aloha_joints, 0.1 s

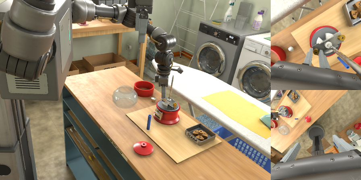R joints 160 9 -124 114 -40 56 -161, 379 -77 579, 0 0 -100, 0 -100 0, 110. L joints 82 37 -106 82 -62 -7 123, 584 310 132, 12 -3 -99, -22 -97 0, 21. Torso joints 869. Base. Camera 283 -896 828, 11 87 -49, 99 -7 8
[1.438, 0.637, -1.859, 1.437, -1.089, -0.125, 2.140, 0.19, 2.801, 0.158, -2.157, 1.982, -0.699, 0.976, -2.804, 1.00, 0.869, 0.000, 0.000, 0.000]

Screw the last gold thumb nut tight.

[1.461, 0.643, -1.909, 1.418, -1.037, -0.045, 1.725, 0.11, 2.801, 0.157, -2.157, 1.982, -0.699, 0.976, -2.804, 1.00, 0.869, 0.000, 0.000, 0.000]
